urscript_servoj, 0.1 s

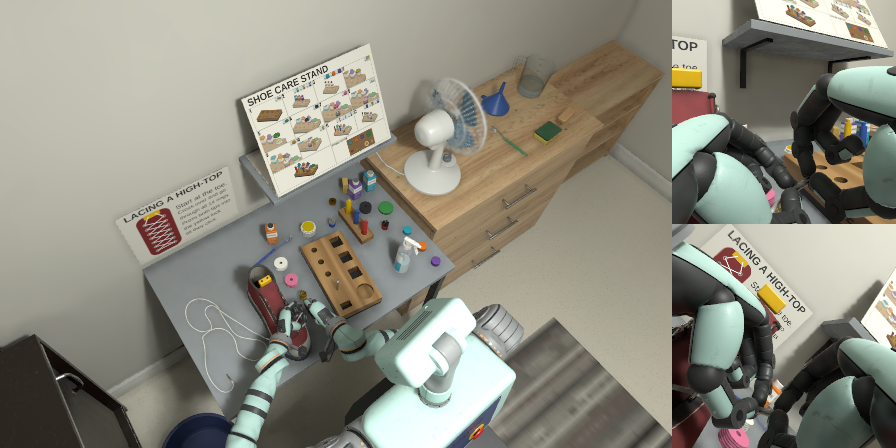R joints 27 7 -51 113 -18 -91 85, 493 11 112, 62 1 -78, 78 -1 62, 0, tips 15 31 90, 16 44 91, 5 37 57. L joints 35 45 -49 108 37 -12 69, 497 23 102, 4 -85 -53, -91 18 -37, 0, tips 15 -30 90, 16 -45 92, 6 -36 62. Torso joints 233. Base. Camera -18 365 1505, 42 -36 -83, -62 -78 3
servoj([0.4793, 0.1295, -0.8861, 1.9678, -0.3211, -1.5868, 1.4875]) # right
rq_move(255) # right
set_thumb([0.015, 0.031, 0.090]) # right
set_index([0.016, 0.044, 0.091]) # right
set_middle([0.005, 0.037, 0.057]) # right
servoj([0.6117, 0.7932, -0.8514, 1.8841, 0.6463, -0.2096, 1.2086]) # left
rq_move(255) # left
set_thumb([0.015, -0.030, 0.090]) # left
set_index([0.016, -0.045, 0.092]) # left
set_middle([0.006, -0.036, 0.062]) # left
set_torso([0.233])
set_base([0.000, 0.000, 0.0000])

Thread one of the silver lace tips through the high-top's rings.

rq_move(254) # right
set_thumb([0.015, 0.033, 0.089]) # right
set_index([0.017, 0.042, 0.090]) # right
set_middle([0.005, 0.036, 0.058]) # right
set_thumb([0.015, -0.033, 0.089]) # left
set_index([0.016, -0.043, 0.091]) # left
set_middle([0.006, -0.036, 0.059]) # left
